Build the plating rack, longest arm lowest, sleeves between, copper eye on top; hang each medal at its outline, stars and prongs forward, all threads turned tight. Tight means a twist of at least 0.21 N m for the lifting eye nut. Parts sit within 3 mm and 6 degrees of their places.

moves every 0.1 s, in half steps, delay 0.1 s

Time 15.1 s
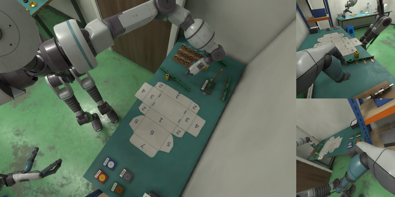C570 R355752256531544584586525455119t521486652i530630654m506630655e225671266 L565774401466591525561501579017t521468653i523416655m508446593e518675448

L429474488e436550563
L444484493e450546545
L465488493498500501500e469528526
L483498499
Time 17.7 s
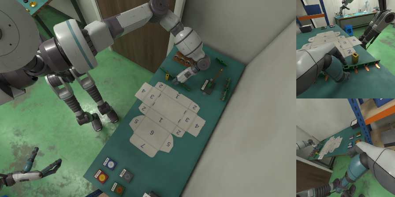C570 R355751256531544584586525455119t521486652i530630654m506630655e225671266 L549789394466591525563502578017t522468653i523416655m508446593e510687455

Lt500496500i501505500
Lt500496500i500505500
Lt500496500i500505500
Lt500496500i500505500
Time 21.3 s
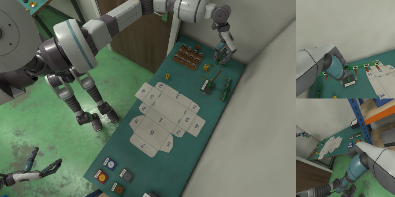C570 R355751256531544584586525455119t521486652i530630654m506630655e225671266 L605718388478591464415500552002t521458653i524427655m509445579e493688470

L536502497500482496500
L517502497
hold
hold
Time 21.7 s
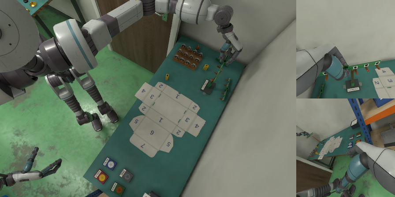C570 R355751256531544584586525455119t521486652i530630654m506630655e225671266 L612718387483591461409501542002t521458653i524427655m509445579e496687469

hold
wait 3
L499500491t504483495m500499499
L497502480500502500500e503494498
L496506472498504501500e510492494
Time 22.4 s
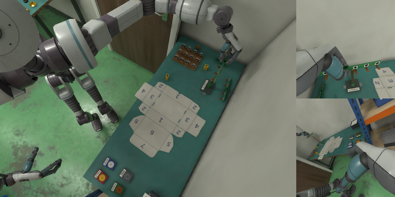C570 R355751256531544584586525455119t521486652i530630654m506630655e225671266 L612718386484591461409502542002t521458653i524427655m509445579e496687469

L495508470499504503500
L497510476
L497512483500502500500
L499516494
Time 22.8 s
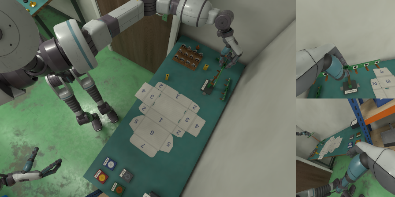C570 R355751256531544584586525455119t521486652i530630654m506630655e225671266 L611720381482591461410501544003t522458653i524427655m509444578e498686467

L499518498
L500518500
L500520500
L500516500
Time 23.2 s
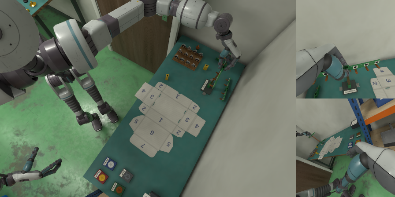C570 R355751256531544584586525455119t521486652i530630654m506630655e225671266 L611724380482591462410501545003t522459653i524427655m509444578e498687467

L500512500
L500506500
hold
hold
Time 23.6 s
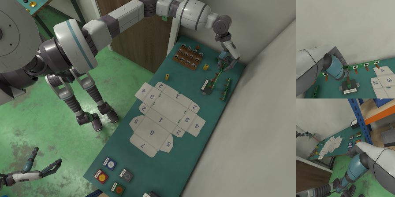C570 R355751256531544584586525455119t521486652i530630654m506630655e225671266 L611727380482591462410501545003t522458653i524427655m509444578e498687467

L500514500
L500532500e497500502
L500558500e500504500
L500578500e501512497
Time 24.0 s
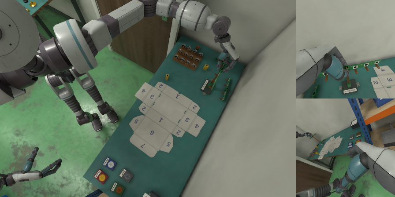C570 R355751256531544584586525455119t521486652i530630654m506630655e225671266 L611730380482590461410501545003t522458653i524427655m509444578e498688467

L500592500e500520496
L500592500e497524495
L498598501e502524492
L499592498e505520490
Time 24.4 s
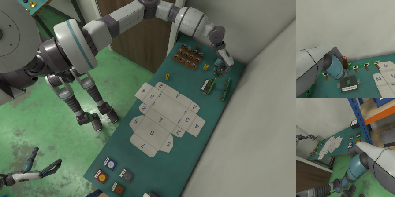C570 R355751256531544584586525455119t521486652i530630654m506630655e225671266 L611748380482591462411501545003t522458653i524427655m509444578e498691466

L497586499
L497574499
L499552498
L499532498t502487496i502513496
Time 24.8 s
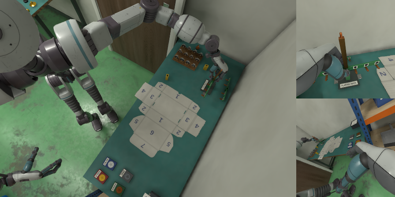C570 R355751256531544584586525455119t521486652i530630654m506630655e225671266 L611766380482590461410501545002t522458653i524427655m509444578e498696464

Lt501496499i501504499
L499502498t500501500i500499500
hold
L500502500
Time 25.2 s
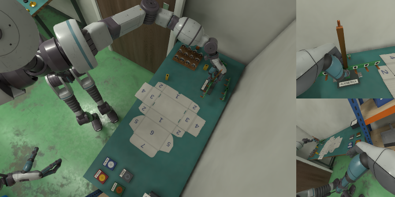C570 R355751256531544584586525455119t521486652i530630654m506630655e225671266 L611770380482590461410501544004t522459653i524426655m509444578e499698463

Lt501501500i500499500
L500500500t501503500i500497500
Lt500507500i499492499m500502503
Lm500501505
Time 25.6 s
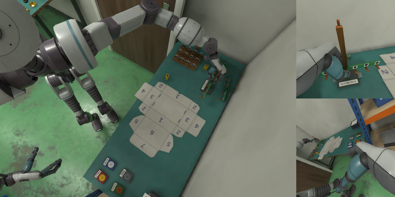C570 R355751256531544584586525455119t521486652i530630654m506630655e225671266 L611770380482591461410501544007t522461653i524424655m509444578e499698463

Lt499503500i499496500m500501510
Lm500500510
Lm500500508
Lm500500504
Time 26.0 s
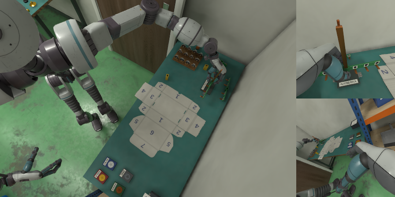C570 R355751256531544584586525455119t521486652i530630654m506630655e225671266 L611770380482591461410501544014t521466653i523417655m509446588e499698463

Lm500500502
hold
L501498502m500500501
L504492510
L509482518
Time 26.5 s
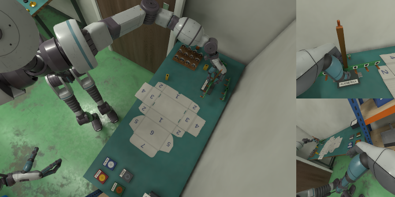C570 R355751256531544584586525455119t521486652i530630654m506630655e225671266 L611770380482591461410501544014t521466653i523418655m509446592e499698463

L515468531
L516456542500496500500e495486510
L507452545500482500500e480468529
L495456541503466501500t500502500i500498500e464458544
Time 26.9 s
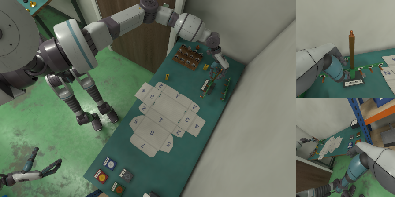C570 R355751256531544584586525455119t521486652i530630654m506630655e225671266 L614763387483590461409501542014t521466653i523418655m509446592e498697464

L478468530502456499500t500503500i499497500e451466549
L471480518499452498500e443492545
L466494517498452497500e438528536
L463508520498452497500e432548531
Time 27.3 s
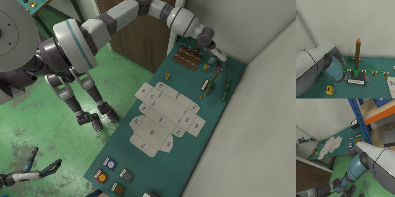C570 R355751256531544584586525455119t521486652i530630654m506630655e225671266 L610757393497591458401502511018t521469653i522415655m509446593e488691474

L461514524499452494500
L457524529497448492500
L455532533497442492500
L461532536497438495500
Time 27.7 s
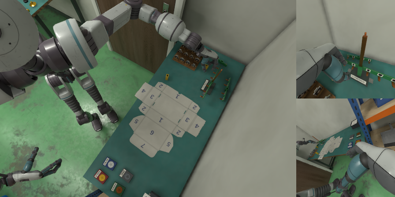C570 R355751256531544584586525455119t521486652i530630654m506630655e225671266 L602760399517590459404506474018t521469653i522415655m509446593e473703479

L471530537498438497500e456592475
L483530537498438501500e481574469
L491528539498438504500e501560464
L496526540500438507500
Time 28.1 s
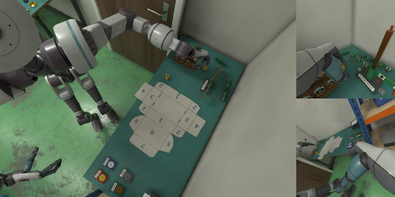C570 R355751256531544584586525455119t521486652i530630654m506630655e225671266 L597766407535588468425507434018t521469653i522415655m509446593e462723474

L499526540501438509500
L503524538501440509500e540534454
L502522534501444509500e544526456
L502516527500458507500e538516467
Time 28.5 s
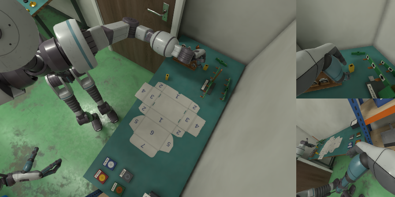C570 R355751256531544584586525455119t521486652i530630654m506630655e225671266 L597770416542589484460503409018t521469653i522415655m509446593e466733465

L502514518500472507500
L502506511500486504500
hold
hold
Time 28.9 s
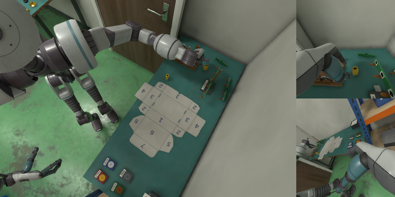C570 R355751256531544584586525455119t521486652i530630654m506630655e225671266 L598773420542590491476501403018t521469653i522415655m509446593e472736460

hold
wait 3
L508508497
L517516497
L527528495
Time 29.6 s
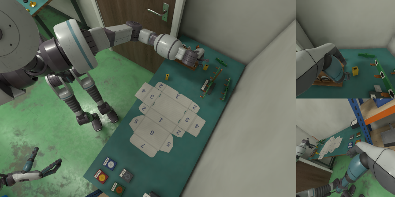C570 R355751256531544584586525455119t521486652i530630654m506630655e225671266 L598773420541591491476501403018t521469653i522415655m509446593e472736460

L535534492
L534536493500502500500e523500484
L525534494e516498488
L515530498
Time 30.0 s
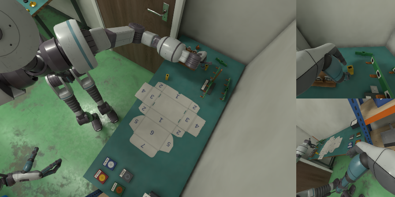C570 R355751256531544584586525455119t521486652i530630654m506630655e225671266 L605780419541591491476501403018t521469653i522415655m509446593e477737456

L511528498
L506526499
L503522498
hold
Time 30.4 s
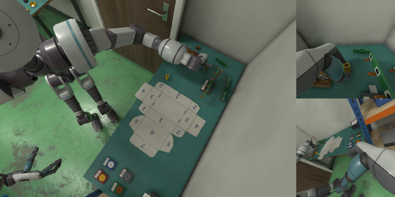C570 R355751256531544584586525455119t521486652i530630654m506630655e225671266 L608786418541591491475502403018t521469653i522415655m509446593e478738454

L500502500
hold
Lt500496500i500504500
Lt500495500i501506500
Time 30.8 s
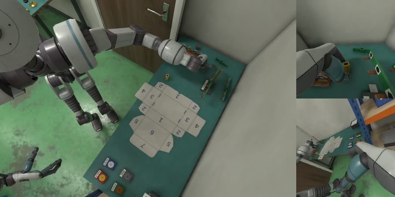C570 R355751256531544584586525455119t521486652i530630654m506630655e225671266 L608787418541591491475501403018t521469653i522415655m509446593e478739454

Lt500495500
Lt500496500i501506500
Lt500496500i500505500
Lt500496500i500505500
